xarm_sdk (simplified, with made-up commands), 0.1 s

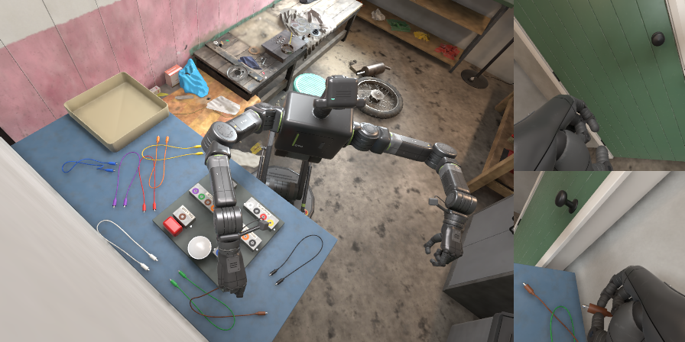R 738 -223 220, 19 -3 -98, 90 40 16, 1, tips 18 34 106, 19 57 108, 6 44 63, -10 41 57, -22 41 52. L 538 435 189, 36 -21 -91, -93 0 -37, 11, tips 17 -29 106, 18 -65 108, 6 -43 74, -10 -40 66, -22 -39 60. Base. Camera 889 -251 1103, -53 4 -85, -14 98 13
right.set_servo_cartesian([738.3, -223.1, 220.2, 170.7, 6.1, 113.2])
right.set_gripper_position(10)
right.move_thumb(17.6, 34.3, 106.1)
right.move_index(18.5, 56.5, 107.8)
right.move_middle(6.4, 44.4, 63.4)
right.move_ring(-9.6, 41.1, 57.4)
right.move_little(-21.6, 41.0, 51.6)
left.set_servo_cartesian([537.8, 434.6, 189.5, -157.7, -11.2, -94.5])
left.set_gripper_position(93)
left.move_thumb(17.2, -28.8, 106.4)
left.move_index(17.6, -65.4, 107.5)
left.move_middle(6.2, -43.2, 74.4)
left.move_ring(-10.1, -40.4, 66.2)
left.move_little(-21.6, -39.1, 59.6)
base.move(0.0, 0.0, 0.0)

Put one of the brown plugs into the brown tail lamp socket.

right.set_servo_cartesian([731.8, -239.6, 267.5, 169.8, 13.2, 116.0])
right.set_gripper_position(4)
right.move_thumb(17.9, 38.1, 104.4)
right.move_index(19.2, 51.9, 105.6)
right.move_middle(6.4, 44.6, 63.0)
right.move_ring(-10.6, 42.1, 56.4)
right.move_little(-21.6, 42.0, 50.6)
left.set_servo_cartesian([538.0, 434.9, 189.4, -157.7, -11.2, -94.5])
left.set_gripper_position(94)
left.move_thumb(17.1, -28.4, 106.2)
left.move_index(17.6, -65.5, 107.6)
left.move_middle(6.2, -43.3, 74.5)
left.move_ring(-10.2, -40.5, 66.5)
left.move_little(-21.3, -39.2, 60.4)
base.move(0.0, 0.1, 0.0)
